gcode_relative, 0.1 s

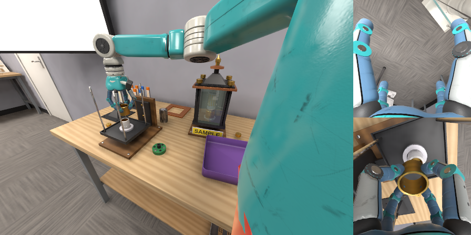R 564 -308 927, 0 0 -100, 79 62 0, 36, tips 0 -24 122, 26 0 123, 0 26 122, -24 0 122. L 272 331 1151, 1 1 -100, 0 -100 -1, 126, tips 0 73 123, 73 0 123, 0 -73 123, -73 0 123. Base. Head -54 29. Camera 129 -74 1122, 51 -71 -48, -81 -58 0

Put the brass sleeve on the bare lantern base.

T1 G91 G1 X0.0 Y0.0 Z0.0 A0.0 B0.0 C0.0 S21.2
T1 M100 (ring) -1.0 0.0 0.0
